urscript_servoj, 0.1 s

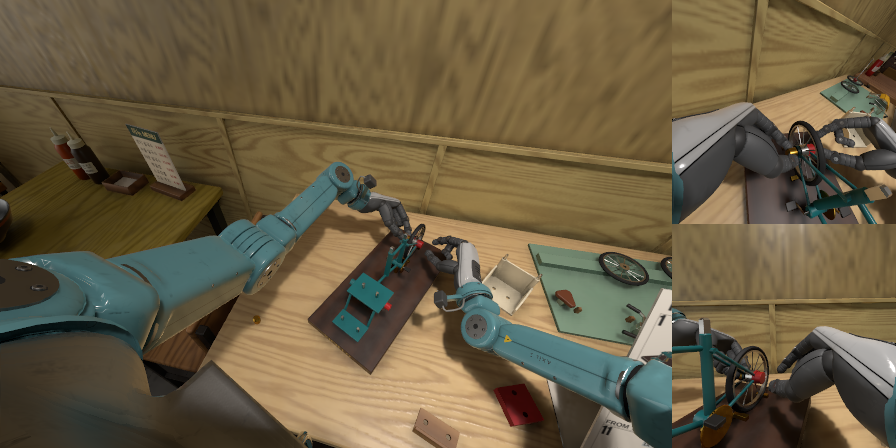R joints 76 3 -125 59 -47 -45 -168, 620 91 70, 39 77 -51, 86 -10 50, 6, tips 15 32 124, 15 62 126, 6 43 74. L joints 51 15 -10 47 68 -69 6, 623 164 69, -25 -79 -56, -96 11 26, 2, tips 16 -34 124, 16 -58 125, 7 -44 64. Torso joints 284. Base. Head 34 46. Camera 144 45 580, 58 39 -71, 56 -83 0
servoj([1.3265, 0.0537, -2.1786, 1.0331, -0.8285, -0.7816, -2.9308]) # right
rq_move(239) # right
set_thumb([0.015, 0.032, 0.124]) # right
set_index([0.015, 0.062, 0.126]) # right
set_middle([0.006, 0.043, 0.074]) # right
servoj([0.8940, 0.2662, -0.1788, 0.8180, 1.1920, -1.2106, 0.0987]) # left
rq_move(249) # left
set_thumb([0.016, -0.034, 0.124]) # left
set_index([0.016, -0.058, 0.125]) # left
set_middle([0.007, -0.044, 0.064]) # left
set_torso([0.284])
set_base([0.000, 0.000, 0.0000])
set_head([0.5979, 0.7959])

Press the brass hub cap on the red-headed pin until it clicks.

set_thumb([0.015, 0.032, 0.125]) # right
set_middle([0.006, 0.044, 0.074]) # right
servoj([0.8939, 0.2674, -0.1781, 0.8184, 1.1918, -1.2111, 0.0984]) # left
rq_move(255) # left
set_thumb([0.017, -0.047, 0.120]) # left
set_index([0.018, -0.045, 0.120]) # left
set_middle([0.007, -0.044, 0.063]) # left
